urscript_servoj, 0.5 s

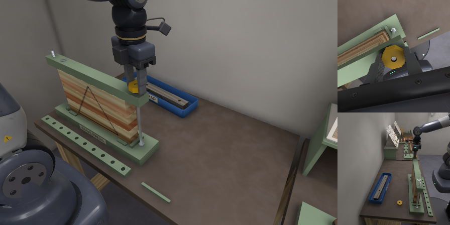R joints 3 5 103 0 72 7, 372 -15 1064, 0 -1 -100, -17 -99 1, 38. Torso joints 499. Base. Camera 26 -363 1363, 64 45 -62, 58 -81 2
servoj([0.0441, 0.0843, 1.7961, -0.0057, 1.2600, 0.1281])
rq_move(167)
set_torso([0.499])
set_base([0.000, 0.000, 0.0000])

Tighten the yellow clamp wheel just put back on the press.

servoj([0.0417, 0.0815, 1.7976, -0.0074, 1.2595, 1.2738])
rq_move(190)
set_base([0.000, 0.000, 0.0002])
